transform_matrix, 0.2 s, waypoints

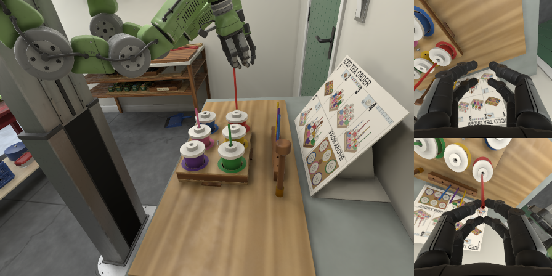R 504 150 311, 23 11 -97, -44 90 0, 3, tips 18 -9 147, 18 10 147, -18 7 146, -18 -6 146. L 514 317 252, 23 -12 -97, 45 89 0, 20, tips 18 18 146, 18 -18 147, -18 -18 147, -18 17 147. Base. Camera 579 -597 524, -23 80 -55, 97 20 -12
right matrix: -0.867 -0.441 0.232 0.504 -0.426 0.898 0.112 0.150 -0.258 -0.001 -0.966 0.311; gripper: 0.003; thumb: 0.018 -0.009 0.147; index: 0.018 0.010 0.147; middle: -0.018 0.007 0.146; ring: -0.018 -0.006 0.146
left matrix: -0.861 0.454 0.229 0.514 0.438 0.891 -0.121 0.317 -0.258 -0.004 -0.966 0.252; gripper: 0.020; thumb: 0.018 0.018 0.146; index: 0.018 -0.018 0.147; middle: -0.018 -0.018 0.147; ring: -0.018 0.017 0.147
base: 0.000 0.000 0.000

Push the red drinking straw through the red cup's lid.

right matrix: -0.869 -0.437 0.230 0.504 -0.423 0.899 0.111 0.150 -0.255 -0.001 -0.967 0.307; gripper: 0.000; thumb: 0.018 -0.005 0.145; index: 0.018 0.005 0.144; middle: -0.018 0.005 0.145; ring: -0.018 -0.004 0.145
left matrix: -0.861 0.454 0.228 0.514 0.438 0.891 -0.120 0.317 -0.258 -0.003 -0.966 0.252; index: 0.018 -0.017 0.147; ring: -0.018 0.017 0.146
